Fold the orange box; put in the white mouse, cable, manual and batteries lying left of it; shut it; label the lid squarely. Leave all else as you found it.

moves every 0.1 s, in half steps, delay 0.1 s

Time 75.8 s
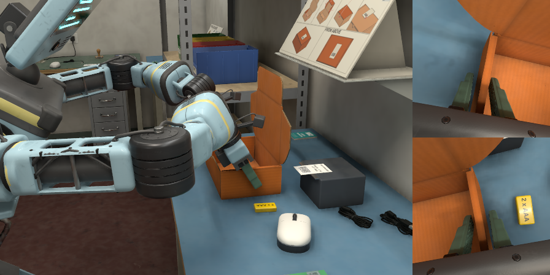C519 R527608477542591506513500401026e479559402 L518607536541591506514500401026e433555578

R487450500492500546500 L488450497494502545500
R487450500493500543500 L488450497494500545500
R487452500493500540500 L489454496494500542500
R488470517496500528500 L491470479495502529500
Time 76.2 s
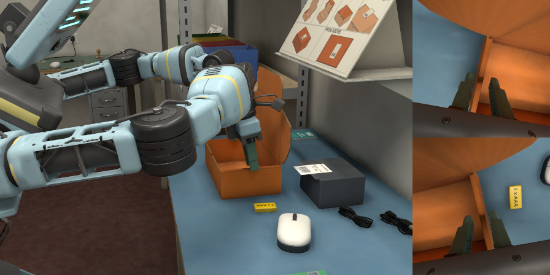C519 R524597477510599501513500401026e479554412 L515597535510599501514500401026e439550564

R488494534498500514500 L496492465498500514500
R492516529 L501518474
R498530511 L503532490
R501536502500500500500 L502534499500500500500
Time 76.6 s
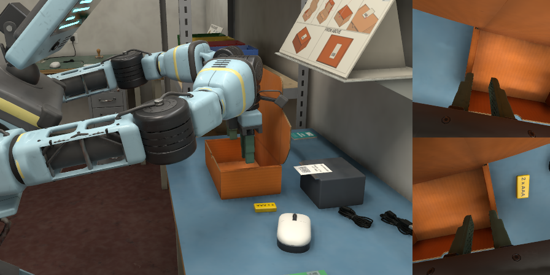C519 R522599482504600501513500401026e479555419 L515599530504600500514500401026e441552557

R502534499 L501530502
R502528499 L501530502
hold
hold
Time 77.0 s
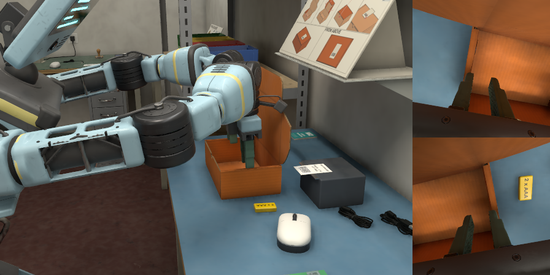C519 R522600482505600500514500401026e479556419 L515599530504600501514501401026e442552557

R502520499 L501524502
R499484496501504504500 L499492508497498502500
R493448488502508509500e496468495 L498458514496492501500
R483440471503526520500 L497450520495468496500
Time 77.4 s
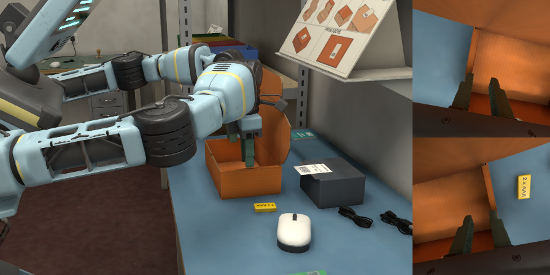C519 R522596481502600500511500401026e479553418 L515596532503600500516500401026e441550558

R474458449501544532500 L493466518494446495500
R492482423496550531500 L496490521494434495500
R510494404489546521500 L499496526492432493500
R514502393484540502500 L496496528492432493500
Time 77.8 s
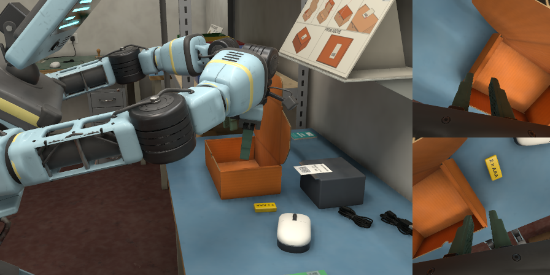C519 R520590466483598500478496403026e479551411 L514592536509600499557494418026e438548565

R512508390479534483500e485474411 L493494530492432493500e483488538
R514518393479530463500 L493494530495432494500
R522522403482530451500 L493496530495434494500
R533522422493534448500 L495498529492434493500
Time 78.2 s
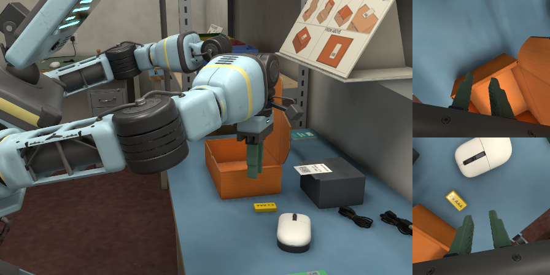C519 R523593443505599488453492412026e474548390 L512590543515599500589487456026e434546573

R546520438504538449500 L496498531492434493506
R555514453517544459500 L494498532491434494500
R559506468529548473500 L495498529488434494513
R563500484536552485500 L495498529485434494500
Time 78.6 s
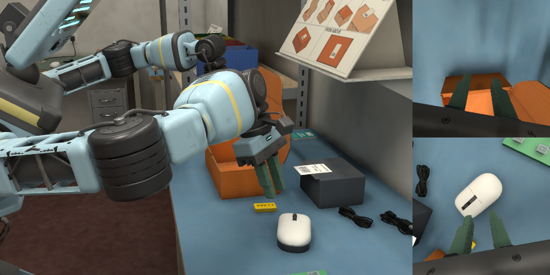C519 R534596433531595491428518433026e470551377 L511590549520598502598480505043e430545579

R567494499539554498500 L495498529484436492511
R568490511542552508500 L496496531484436492500
R569488515541550514500 L496496531484438492512e479494526
R559490515532540516500 L495498524485448494500e483492521
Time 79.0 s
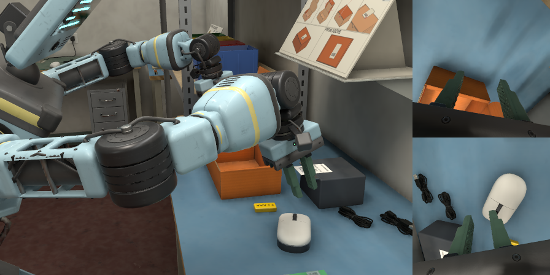C519 R549595433527596507408528474026e474554384 L510589556526597501582478552066e426545585

R549490515524532515500 L496498518489458496500
R545492513519526515500 L497498515492464496500
R532494509517530519500 L497500520491462494511
R506492501516540528500 L497498525487450493500
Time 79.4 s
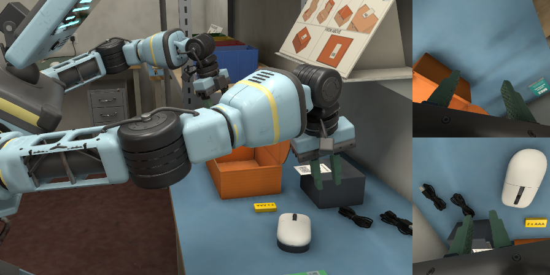C519 R558593436517597517402518501026e478553400 L509589560529596502562480576077e423544588

R474490492505544534505 L495496529484440492511
R441496485486532531500 L493496530482436493500
R427502480471516525533 L494498525485446494500
R443506481470502513500 L497498512492472496500
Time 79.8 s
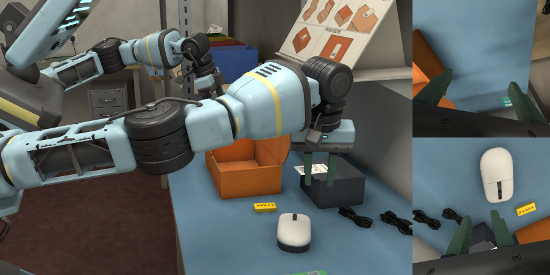C519 R548592433500600508403498524045e478551402 L508588566534594504522488597088e419545592

R462508489472494503540
R471512492474492499530
R476524495478494501520
R485554497487496503500
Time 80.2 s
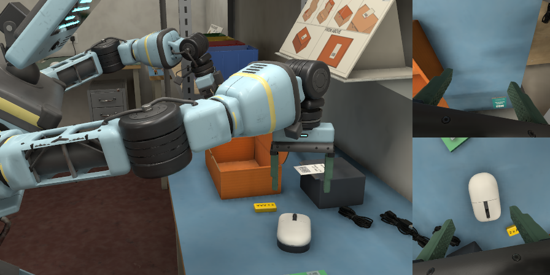C519 R541595432498599490402500520093e477551398 L508588566534594504519489598088e419545593

R490568497494498502500
R495544496e497510487
Re500500497 L500500500
L498500501500498500500
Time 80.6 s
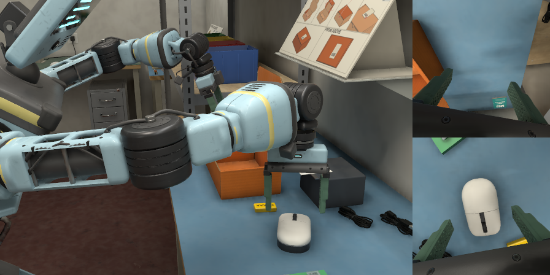C519 R540604431498599487402500520093e477554396 L508588566534594504519489598088e419544593

hold
hold
R500500500
hold
R498500501
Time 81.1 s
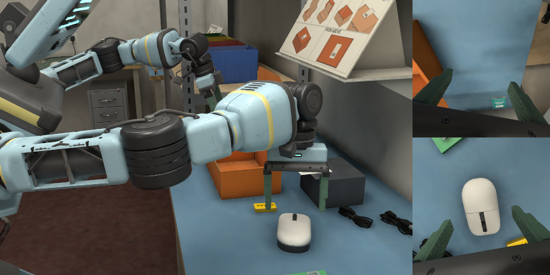C519 R539604431497599487402500520093e477555396 L508588566534594505518489598088e419545593

hold
hold
R500512497500506500500
R500526497500510500500
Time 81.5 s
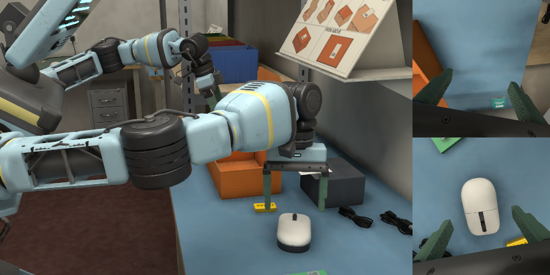C519 R539605431497599487402500521093e477555396 L508588566534594505518489598088e419545593

R500546497500508500500
R502556499
R502548499
R500528500
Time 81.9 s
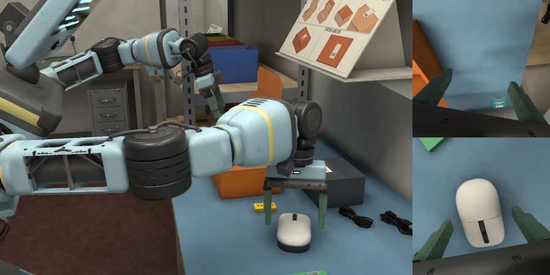C519 R539615431497599487403500525093e478560395 L508588566534594505518489598088e419545593

R498512501 L500500500
R500504500
hold
hold
R498500501500500500496
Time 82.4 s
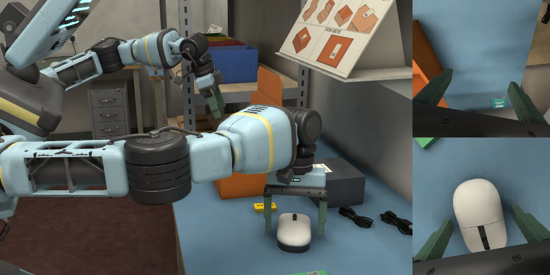C519 R539616431497599487403500525093e478561395 L508588566534594505518489598088e419545593

hold
R500500500500500500496
hold
R500500500500500500496
